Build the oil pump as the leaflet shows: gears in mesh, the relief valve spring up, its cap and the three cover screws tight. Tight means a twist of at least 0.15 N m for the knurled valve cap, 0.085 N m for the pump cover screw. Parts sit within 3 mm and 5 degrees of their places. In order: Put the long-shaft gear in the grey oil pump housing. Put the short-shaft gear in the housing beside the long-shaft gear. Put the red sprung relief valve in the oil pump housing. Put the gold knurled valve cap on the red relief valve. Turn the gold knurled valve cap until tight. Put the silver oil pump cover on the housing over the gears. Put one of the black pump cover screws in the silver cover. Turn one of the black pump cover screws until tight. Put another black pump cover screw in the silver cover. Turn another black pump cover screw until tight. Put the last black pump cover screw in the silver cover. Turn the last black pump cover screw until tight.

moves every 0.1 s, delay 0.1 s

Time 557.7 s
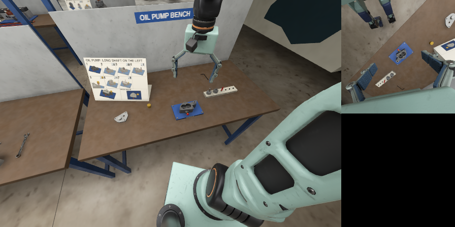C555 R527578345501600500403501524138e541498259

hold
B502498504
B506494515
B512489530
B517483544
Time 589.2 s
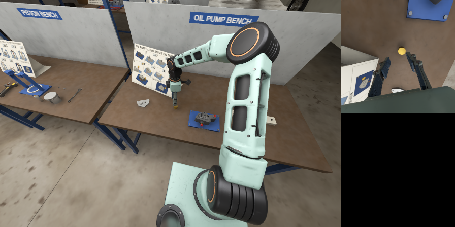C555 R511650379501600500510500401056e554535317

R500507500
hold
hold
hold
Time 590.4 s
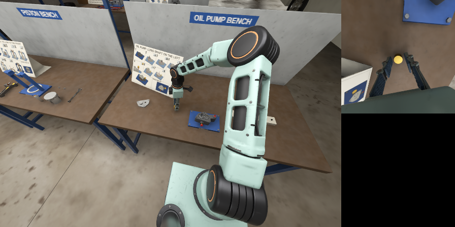C555 R514660376500600499510499400042e555538319

R500500500500500499460
R500500500500500500460
R500500500500500500460
hold
hold
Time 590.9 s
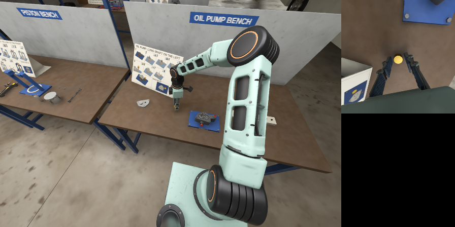C555 R514660376501600499510499400042e555538319

hold
R500500500500500500462
hold
hold
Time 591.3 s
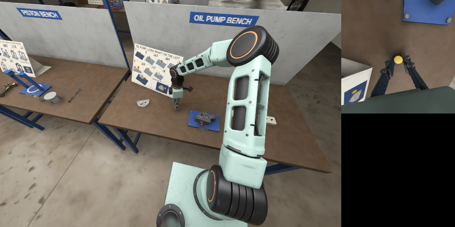C555 R514660376501600499510499400026e555538319

hold
hold
hold
R501489499
R504477498500498500500
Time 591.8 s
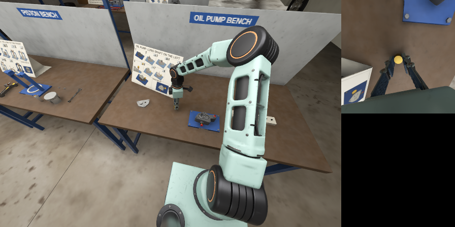C555 R514660376501600499510499400026e555538319

R516466493500492500500
R529463487500485500500
R542467480500482501500
R550474477499480500500
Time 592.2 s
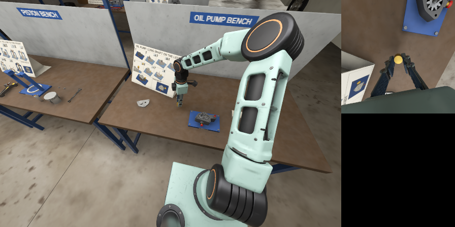C555 R521647372501600500521500402026e560529311

R554481476499480500500e535484465
R554485475499480500500
R556486474499479500500
R555487475499479500500
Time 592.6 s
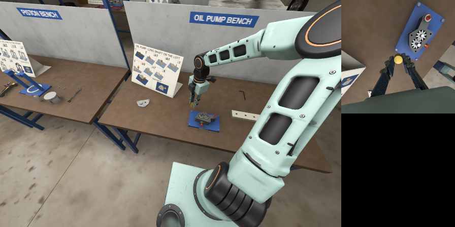C555 R543637361501600501550500413026e575520294

R555490475499480500500
R553496475499481500500
R543509480499484499500
R528521487500489499500
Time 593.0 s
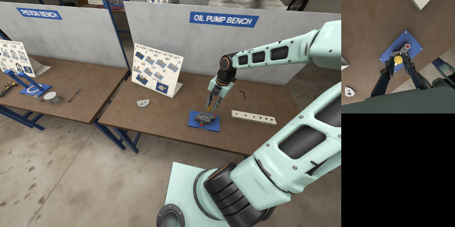C555 R567633350500600500574500432026e585516278

R514520495
R505513498
R500506500
hold
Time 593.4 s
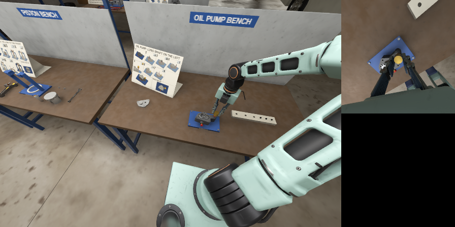C555 R575641346501600500580499440026e590519277

hold
hold
hold
R500500500499481500500e511508499
R500501500499463500500
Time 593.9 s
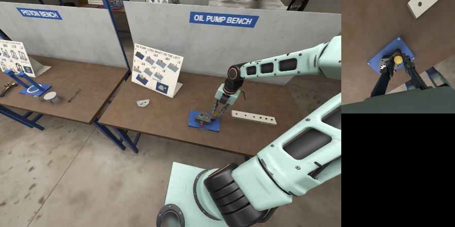C555 R575641346501600500580499440026e590519277

R501502501500457501500
R500503501500459501500
R500505501500474500500
R500508501500490500500
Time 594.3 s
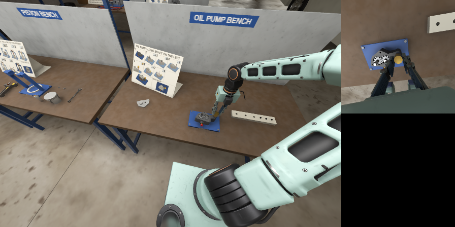C555 R575642346501600499600499495026e597525276

R500510500
R500510500500499500500
R500506500
hold
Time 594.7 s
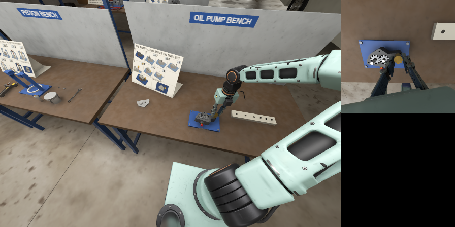C555 R575645347501600499600499504026e599528278

hold
R500504499500511500500
R500504499500524500500
R500504499500538500500
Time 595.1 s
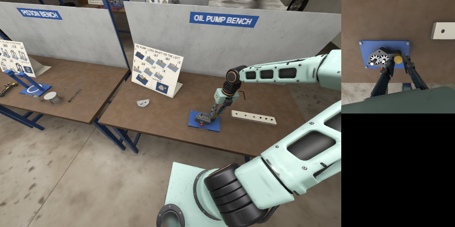C555 R575645347501600500600499498026e598527278

R500504499500550500500
R500504499500556499500
R499504499500556499500e481489506
R499503500500557500500
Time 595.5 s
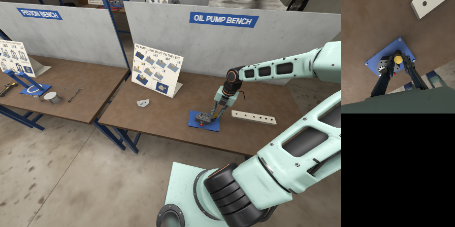C555 R575645347501600500577499436026e591522280

R499503500500558500500
R498503500500556500500
R498503501500557500500
R498503501500557500500
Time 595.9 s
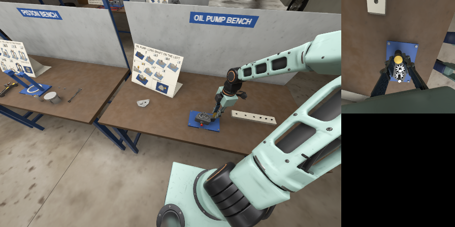C555 R575645346501600500503500400026e583517282

R498503502500556500500
R498503502500557500500
R498503503500557499500
R499503503500556499500
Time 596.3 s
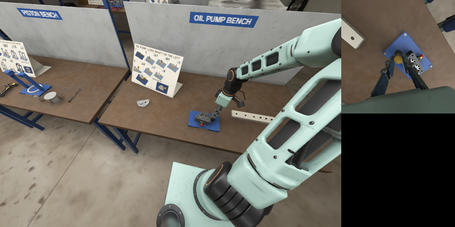C555 R575645346500600500426500432026e574514285

R499503503501557500500e487498506
R500503503501557500500
R500502504501557499500
R500502504501557499500
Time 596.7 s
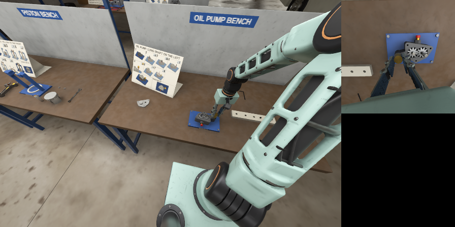C555 R575645346500600499401500510026e567512287

R501502504501557499500
R501502503501557499500
R501502503501557499500
R502502503501558499500
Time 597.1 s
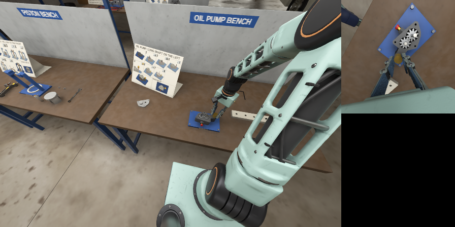C555 R575645346500600499441501581026e561511289

R502502503501557498500
R502502503500557498500
R502502502500557499500e488501505
R502501502501557499500
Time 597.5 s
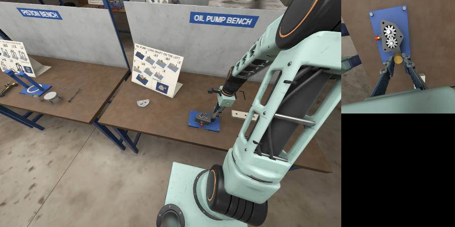C555 R574645346500600499523501597026e554511291

R502501501500557499500
R502501501500556499500
R502501501500555499500
R501501501500544499500
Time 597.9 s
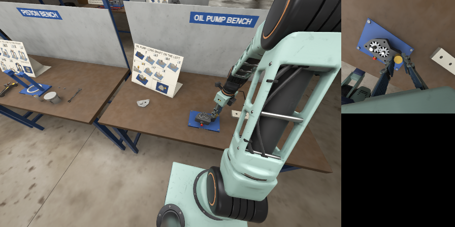C555 R575645347500600499588500548026e548511293

R501501501500531499500
R501501501500516499500
hold
R501501500500501499500
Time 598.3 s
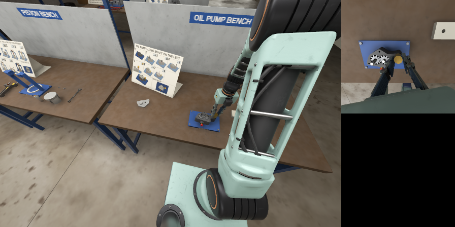C555 R575645347500600499600500502026e544512294

hold
R501501501500500499514
R501501501500500499510
hold
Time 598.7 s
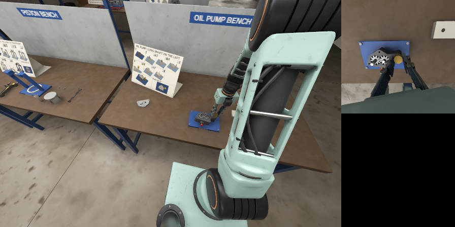C555 R575645347500600499600500501028e544512294

hold
R499500499500499500500
R499500499500492500500
R500500500500482500500
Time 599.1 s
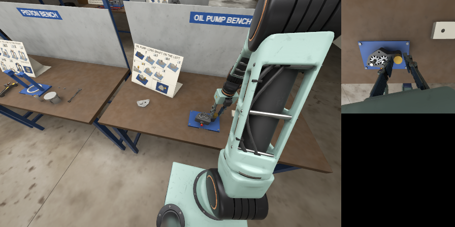C555 R575646347501600499600499503036e544512294

R500500500500465500500
R500500500500451500500
R500500500500445500500e518498495
R500500500499444500500
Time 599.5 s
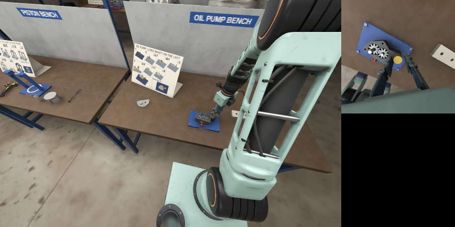C555 R575646347501600500582499558036e548512293

R500500500499443501500
R500500500500444501500
R500500500500443501500
R500499500500444500500
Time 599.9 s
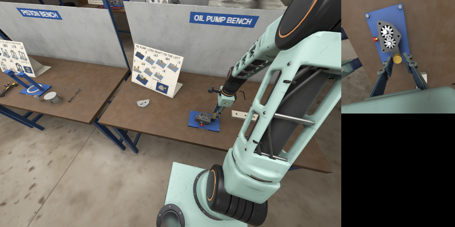C555 R575646347501600500508500600036e555511291

R500500500500444500500
R500500500500444500500
R500500500499444501500
R500500500499443501500
